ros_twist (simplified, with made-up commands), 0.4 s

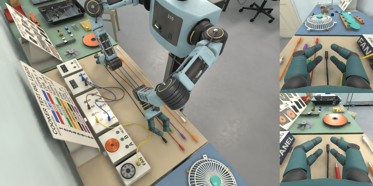R 332 -338 61, 1 -90 -43, -100 -1 0, 20, tips 19 -18 131, 19 18 131, -19 18 131, -19 -18 131. L 315 315 62, -1 91 -42, 100 1 0, 20, tips 19 18 131, 19 -18 131, -19 -19 131, -19 18 131. Base. Camera 664 572 912, -36 -48 -80, -83 55 4

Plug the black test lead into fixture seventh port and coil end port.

right_twist: {linear: {x: -0.014, y: 0.007, z: -0.048}, angular: {x: 0.00, y: 0.00, z: -0.02}}
right_gripper: {position: 0.020}
right_thumb: {thumb_x: 0.000, thumb_y: 0.000, thumb_z: 0.000}
right_index: {index_x: 0.000, index_y: 0.000, index_z: 0.000}
right_middle: {middle_x: 0.000, middle_y: 0.000, middle_z: 0.000}
right_ring: {ring_x: 0.000, ring_y: 0.000, ring_z: 0.000}
left_twist: {linear: {x: 0.005, y: 0.000, z: -0.048}, angular: {x: 0.00, y: 0.00, z: -0.02}}
left_gripper: {position: 0.021}
left_thumb: {thumb_x: 0.000, thumb_y: 0.000, thumb_z: 0.000}
left_index: {index_x: 0.000, index_y: 0.000, index_z: 0.000}
left_middle: {middle_x: 0.000, middle_y: 0.000, middle_z: 0.000}
left_ring: {ring_x: 0.000, ring_y: 0.000, ring_z: 0.000}
cmd_vel: {linear: {x: 0.000, y: 0.000}, angular: {z: 0.000}}
